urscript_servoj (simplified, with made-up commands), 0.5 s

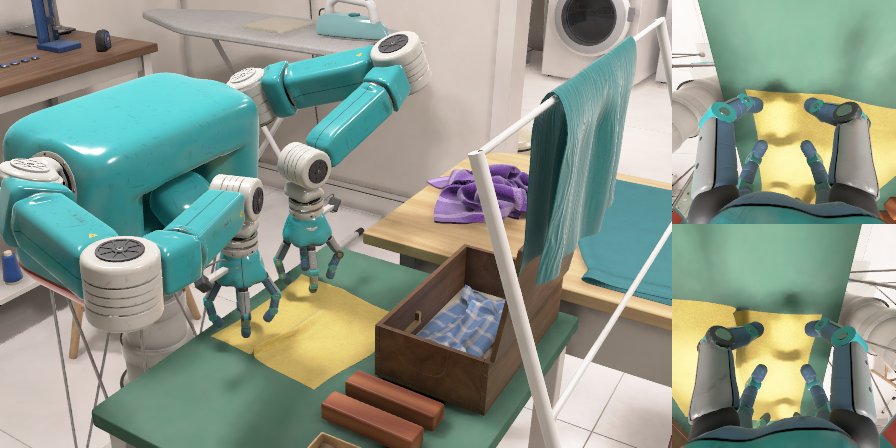R joints 87 40 -74 130 88 -88 -27, 303 -88 35, -1 0 -100, -69 72 1, 62, tips 0 -38 123, 38 0 123, 0 38 123, -38 0 123. L joints 108 42 -97 128 -85 66 149, 311 91 29, 0 2 -100, 72 70 1, 62, tips 0 38 123, 38 0 123, 0 -37 123, -38 0 123. Torso joints 312. Base. Camera 1025 -934 737, -48 76 -44, 85 53 -1
right: servoj([1.5138, 0.7030, -1.2874, 2.2611, 1.5366, -1.5421, -0.4720])
right: rq_move(129)
right: set_thumb([0.000, -0.038, 0.123])
right: set_index([0.038, 0.000, 0.123])
right: set_middle([0.000, 0.038, 0.123])
right: set_ring([-0.038, 0.000, 0.123])
left: servoj([1.8871, 0.7281, -1.6858, 2.2403, -1.4882, 1.1566, 2.6072])
left: rq_move(130)
left: set_thumb([0.000, 0.038, 0.123])
left: set_index([0.038, 0.000, 0.123])
left: set_middle([0.000, -0.037, 0.123])
left: set_ring([-0.038, 0.000, 0.123])
set_torso([0.312])
set_base([0.000, 0.000, 0.0000])

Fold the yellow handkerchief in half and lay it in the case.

right: servoj([1.4970, 0.6951, -1.3053, 2.2566, 1.5102, -1.5327, -0.4734])
right: rq_move(130)
left: servoj([1.8777, 0.7147, -1.7087, 2.2392, -1.5133, 1.1383, 2.6188])
left: rq_move(131)
left: set_thumb([0.000, 0.038, 0.124])
set_torso([0.314])
set_base([0.000, 0.000, 0.0003])
